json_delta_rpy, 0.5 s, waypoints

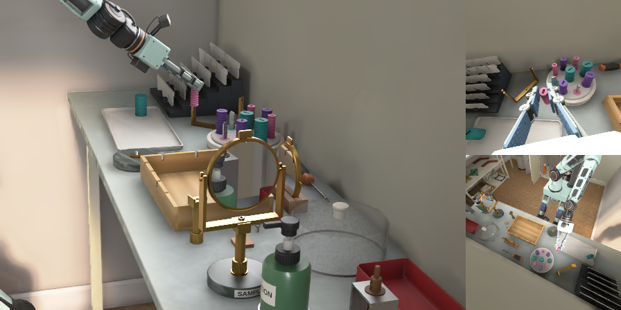R 607 294 170, 78 19 -60, 24 -97 1, 20. Base. Camera 190 -1550 678, 26 90 -35, 96 -26 3

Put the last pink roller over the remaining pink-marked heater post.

{"arm": {"position": {"x": 54.0, "y": -89.3, "z": 2.4}, "rotation": {"roll": 0.1, "pitch": 0.1, "yaw": 22.8}, "grip": 0.08}}
